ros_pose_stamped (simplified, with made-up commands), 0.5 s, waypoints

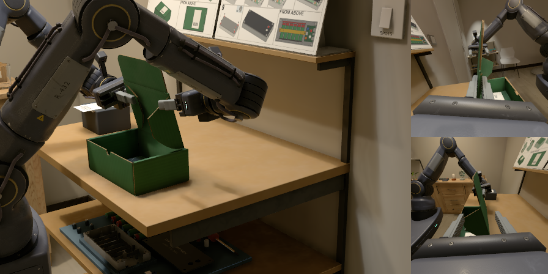R 485 -134 986, -6 98 -21, 99 7 7, 71. L 486 69 955, 2 -100 0, -97 -2 -26, 9. Base. Camera -160 -1176 1287, 54 79 -30, 82 -57 -3
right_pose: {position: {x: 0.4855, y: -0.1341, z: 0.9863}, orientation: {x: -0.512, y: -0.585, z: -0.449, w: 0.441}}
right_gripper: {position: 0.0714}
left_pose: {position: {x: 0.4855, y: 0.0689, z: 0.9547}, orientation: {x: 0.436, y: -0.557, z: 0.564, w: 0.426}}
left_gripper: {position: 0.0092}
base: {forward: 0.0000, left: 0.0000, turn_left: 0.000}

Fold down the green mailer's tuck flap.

right_pose: {position: {x: 0.4651, y: -0.1169, z: 1.0108}, orientation: {x: -0.512, y: -0.703, z: -0.374, w: 0.322}}
right_gripper: {position: 0.0754}
left_pose: {position: {x: 0.4571, y: 0.0686, z: 0.9407}, orientation: {x: 0.341, y: -0.620, z: 0.624, w: 0.333}}
left_gripper: {position: 0.0052}
base: {forward: 0.0001, left: 0.0000, turn_left: 0.000}
